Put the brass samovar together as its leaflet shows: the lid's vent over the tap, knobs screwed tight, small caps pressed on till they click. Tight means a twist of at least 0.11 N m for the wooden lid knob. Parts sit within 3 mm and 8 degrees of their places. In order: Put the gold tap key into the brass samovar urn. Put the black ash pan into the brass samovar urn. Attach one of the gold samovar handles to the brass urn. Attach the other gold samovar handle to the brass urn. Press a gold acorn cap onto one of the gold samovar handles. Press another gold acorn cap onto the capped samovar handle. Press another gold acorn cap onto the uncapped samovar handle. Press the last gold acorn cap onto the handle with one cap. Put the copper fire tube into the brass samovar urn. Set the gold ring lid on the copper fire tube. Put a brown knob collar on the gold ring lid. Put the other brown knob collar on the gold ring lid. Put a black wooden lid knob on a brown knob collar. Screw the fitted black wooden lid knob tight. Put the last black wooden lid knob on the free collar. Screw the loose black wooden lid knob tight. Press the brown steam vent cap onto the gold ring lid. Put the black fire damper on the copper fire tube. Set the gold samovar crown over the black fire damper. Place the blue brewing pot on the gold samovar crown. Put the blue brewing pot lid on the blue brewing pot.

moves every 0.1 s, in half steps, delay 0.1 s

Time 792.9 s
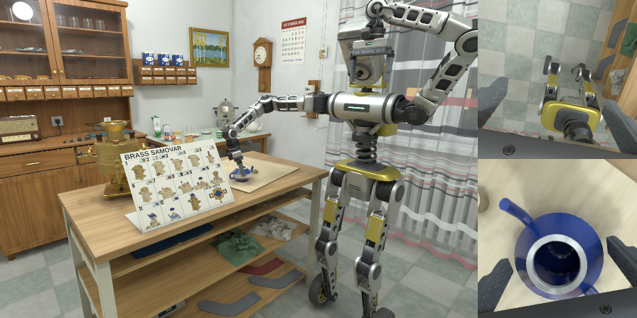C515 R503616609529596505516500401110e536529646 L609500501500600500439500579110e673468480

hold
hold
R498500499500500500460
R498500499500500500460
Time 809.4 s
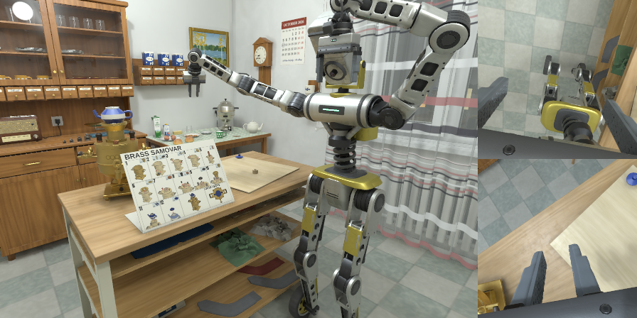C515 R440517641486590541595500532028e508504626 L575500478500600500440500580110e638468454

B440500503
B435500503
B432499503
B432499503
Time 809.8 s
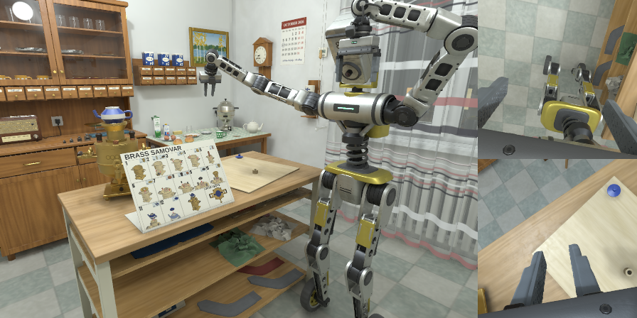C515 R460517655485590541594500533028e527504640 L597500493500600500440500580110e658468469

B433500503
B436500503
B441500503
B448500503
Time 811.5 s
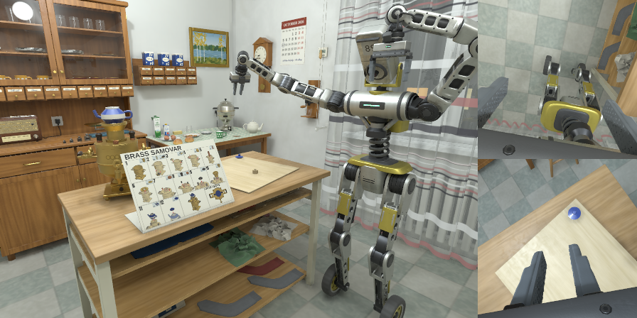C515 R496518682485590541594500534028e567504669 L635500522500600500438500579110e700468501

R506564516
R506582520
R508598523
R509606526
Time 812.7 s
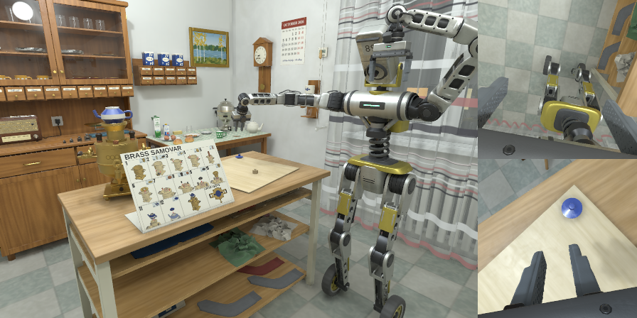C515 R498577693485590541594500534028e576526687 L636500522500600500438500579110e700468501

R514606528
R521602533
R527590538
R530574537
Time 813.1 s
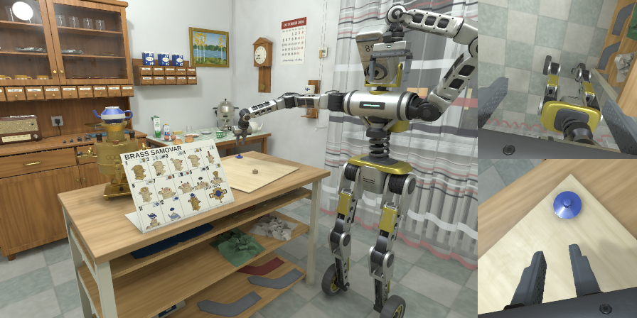C515 R501602700485590541594500534028e577529688 L636500522500600500438500579110e700468501

R524554526
R512538512
R503520503
hold
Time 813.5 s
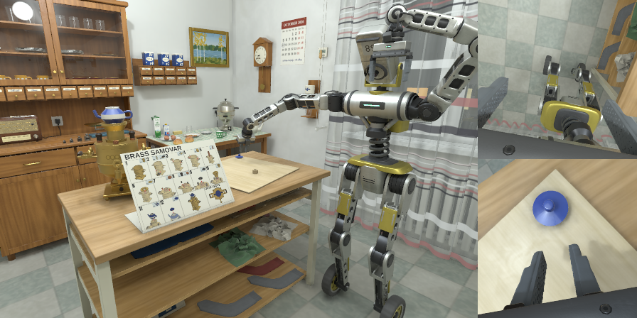C515 R505612705485590541594500534028e577529688 L636500522500600500438500579110e700468501

R501500498
hold
R500498500
R500486500
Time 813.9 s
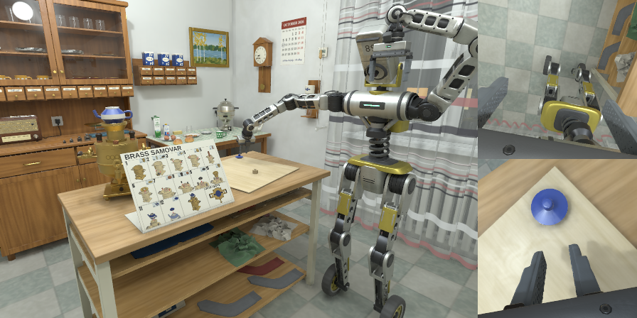C515 R505613704485590541594500535028e577529688 L636500522500600500438500579110e700468501

R497472497
R490458489500502500500
R480446480500506500500
R477432473500510500500
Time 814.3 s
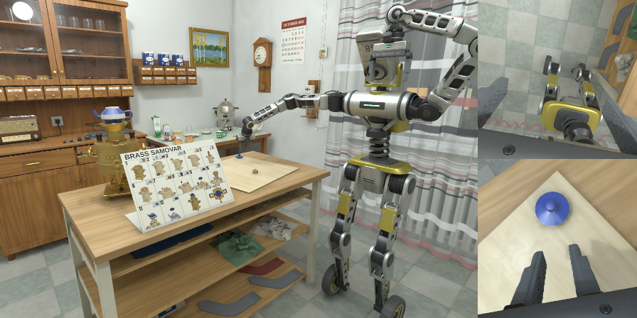C515 R504608704485590541594500534028e578529689 L636500522500600500438500579110e700468501

R477422468500512500500
R478416466501514498500
R478418466501514498500
R477428468500512500500e477482473 Le500500500
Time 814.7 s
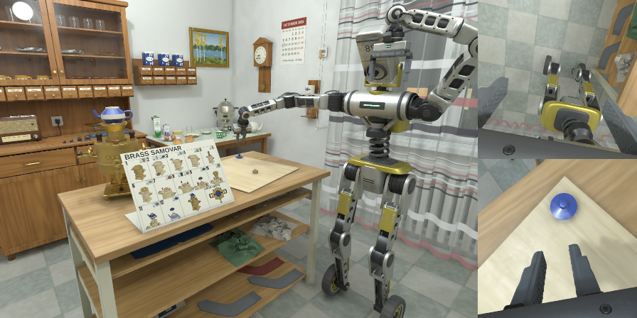C515 R499592697489590542597500526028e575527687 L636500522500600500438500579110e700468501

R481440474502510501500e477480473
R485454480502508501500
R489472484
R494486493500502500500
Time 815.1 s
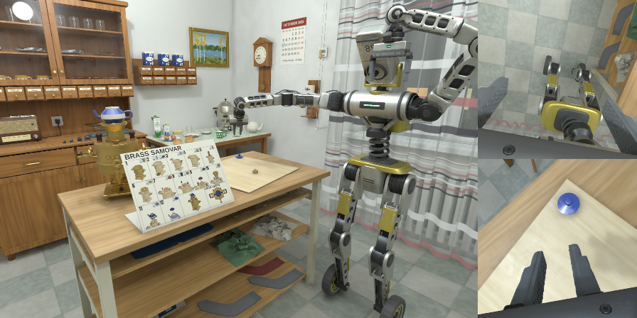C515 R495578691492590543598500518028e570524681 L636500522500600500438500579110e700468501

hold
R500500500
hold
hold
hold
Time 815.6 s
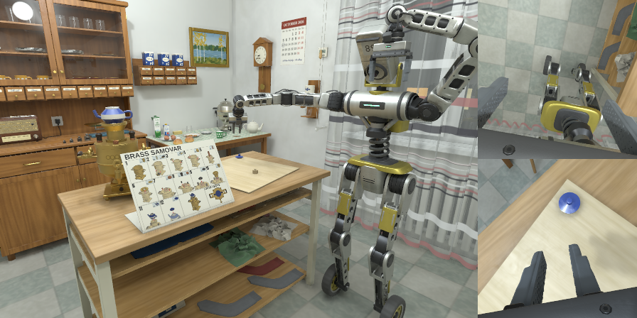C515 R494577690492590543598500518028e570524680 L636500522500600500438500579110e700468501

hold
R498502499
hold
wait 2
B505500500
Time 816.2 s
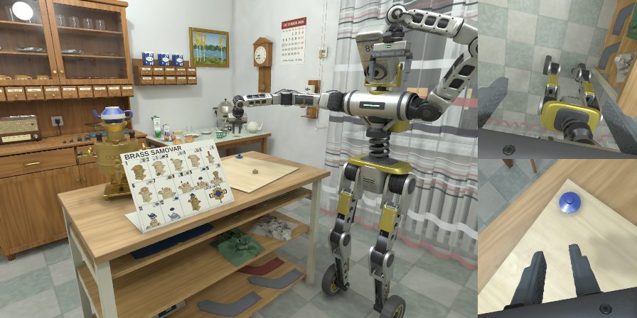C515 R494577690492590543598500518028e569524680 L636500522500600500438500579110e700468501

B515500499
B525500499
B525500499
B515500500
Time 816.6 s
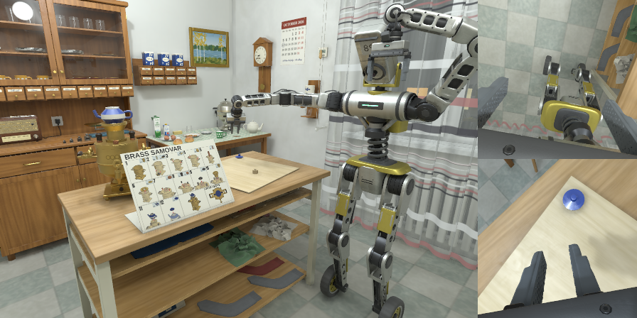C515 R490577688492590543598500517028e565524677 L631499519500600500438500579110e696468498

hold
hold
hold
hold
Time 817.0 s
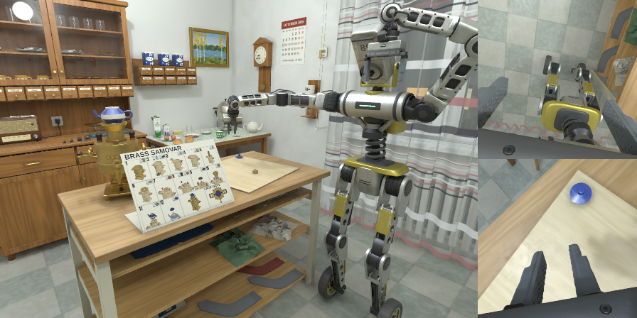C515 R487577685492590543598500517028e562524674 L628499517500600500438500579110e693468495

hold
hold
hold
R499500493500498500500 B501500497
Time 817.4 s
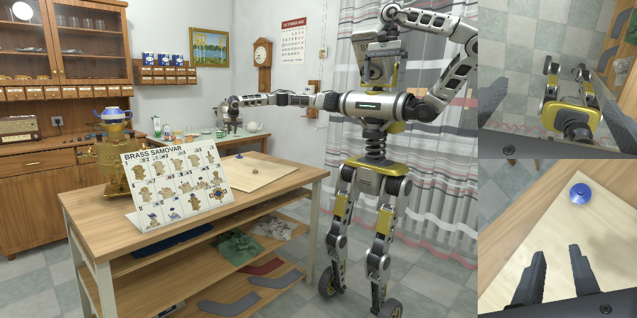C515 R487577685492590543598500517028e562524674 L628500517500600500438500579110e693468496

R498500488 L497500501 B504500493
R500500491500498500500 L495500502500502500500 B506500489
R502502494500498500500 L492500503 B506500488
L493500501500502500500 B505500490
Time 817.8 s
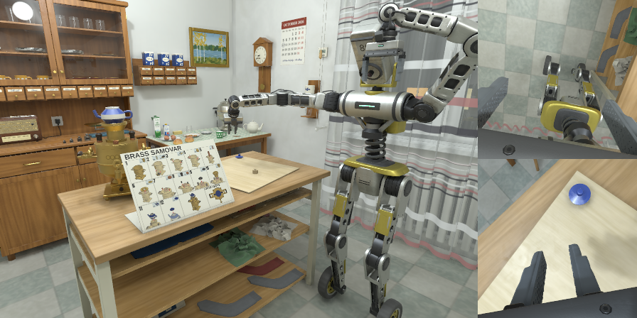C515 R488577686492590543599500517028e563524675 L626500517500600500440500580110e690468494

R500500496 L499500502
R494498489500498500500 L505500498
R492498483 L508500497500498500500
R493500486500498500500 L508500497
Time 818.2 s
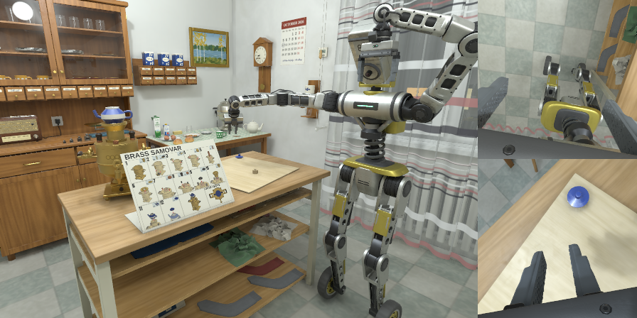C515 R488577687493590543599500516028e563524676 L622500517500600500442500582110e686468493

L503500499500498500500
hold
hold
R502502501
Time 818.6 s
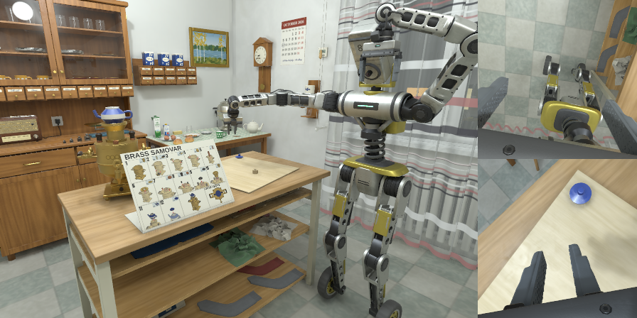C515 R487577685492590543599500517028e562523675 L623500516500600500441500581110e687468493

R506512507
R511524516
R517542525
R524556530
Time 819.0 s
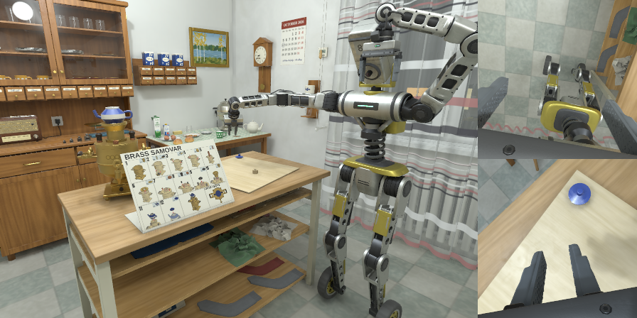C515 R488579686492590543599500517028e563524676 L623500516500600500441500581110e687468493

R531568540
R534574543
R535578546
R536578544
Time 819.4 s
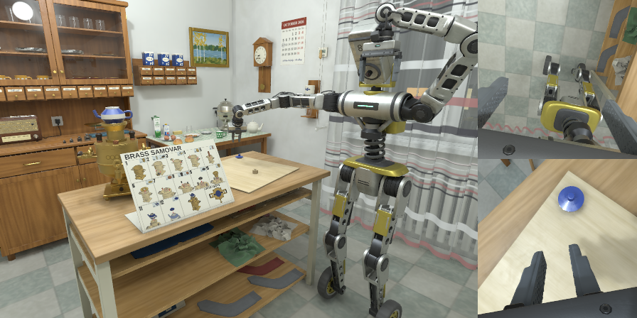C515 R495595695492590543599500517028e569528683 L623500517500600500441500581110e687468493

R532570538
R524560530
R514546519
R505534509
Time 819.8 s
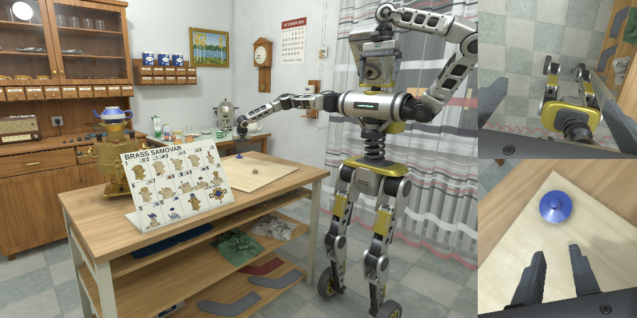C515 R501610703492590543599500517028e570529684 L623500517500600500441500581110e687468493

R501518503
hold
hold
hold
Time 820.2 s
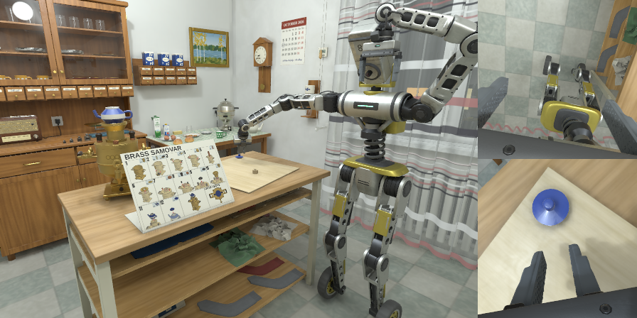C515 R502613704492590543599500517028e570530683 L623500517500600500441500581110e687468493

R495502515
R492504534
R491508557
R487510571500498500500
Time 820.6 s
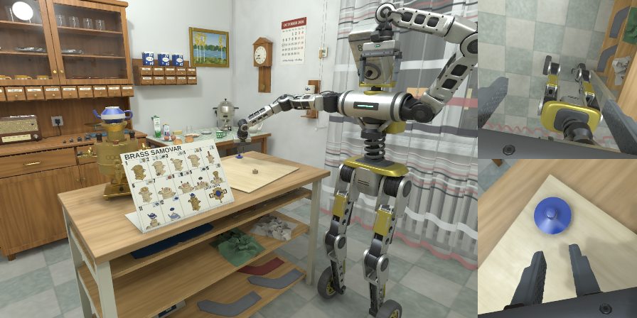C515 R501613708492590543599500517028e569530682 L623500516500600500441500581110e687468493

R486518568
R488524554
R494530530
R497530512
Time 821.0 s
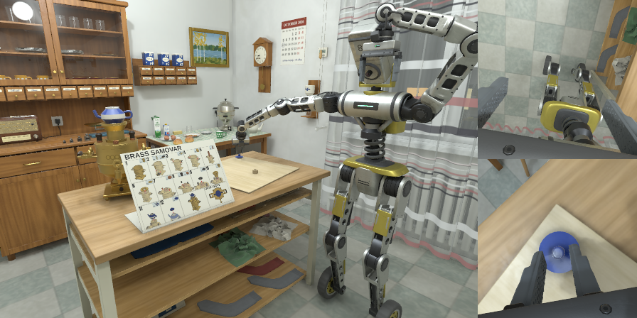C515 R498618721492590543598500518028e564535677 L623500517500600500441500581110e687468493

R499522502
hold
hold
R498500499500500500472
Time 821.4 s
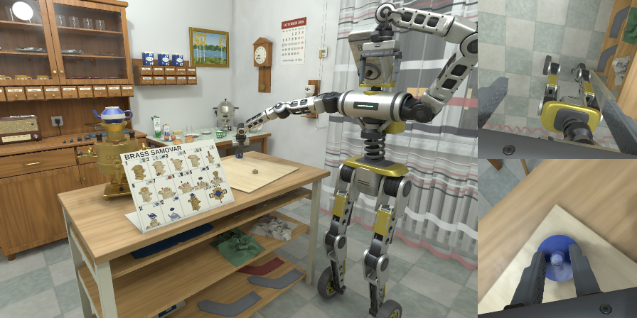C515 R498621722492590543598500518028e562540673 L623500517500600500441500581110e687468493

hold
hold
hold
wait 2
R500484500
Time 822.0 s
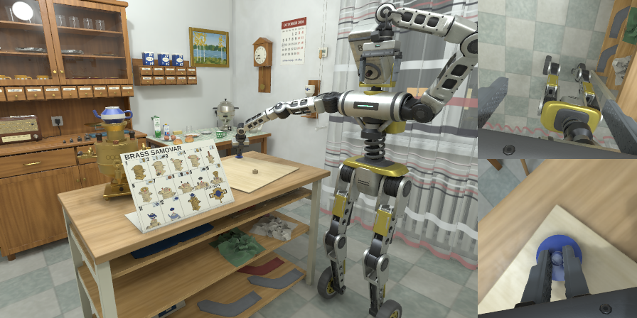C515 R498621722492590543598500518014e562540673 L624500516500600500441500581110e687468493

R499466497
R494440493
R486426481
R477418464500492500500
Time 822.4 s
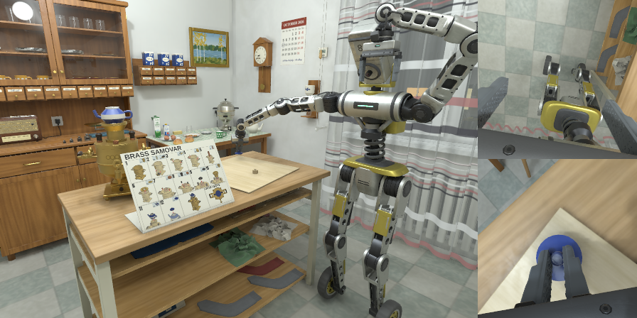C515 R497612721492590543598500518014e564535677 L623500517500600500441500581110e687468493

R467420444500484500500
R464422432500480500500
R465426426500478500500e501478503 Le500500500
R467426425500476500500
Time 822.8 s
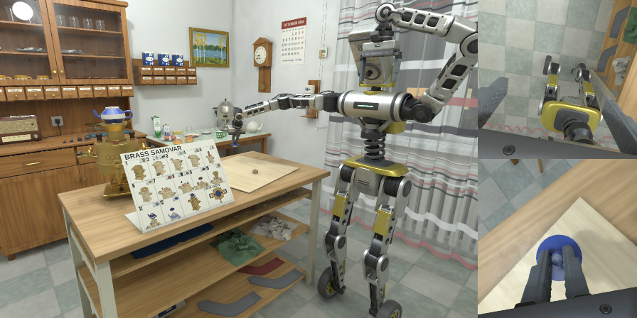C515 R490595708487590542596500529014e567529681 L623500517500600500441500581110e687468493

R471424426500474500500
R477422427500474500500
R481420428500474500500
R489416430500474500500
